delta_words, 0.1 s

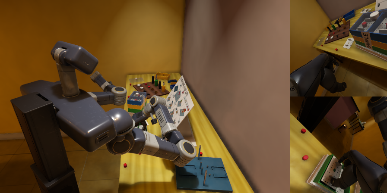R -56 703 920, -1 97 24, -100 1 -6, 34, tips 16 12 124, 15 77 125, 6 45 63, -10 43 56, -22 42 51. L -275 693 1327, 0 100 -1, -54 -1 -84, 39, tips 15 -10 124, 15 -84 125, 6 -44 74, -10 -40 66, -22 -39 60. Base. Camera 795, -1 46 89, 100 2 0

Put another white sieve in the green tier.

R down 14 tipaway 0 close 15t501513499i501488498m500500500r500500500l500500500 L right 0t500501500i500500500m500500500r500500499l501499499 B500500500
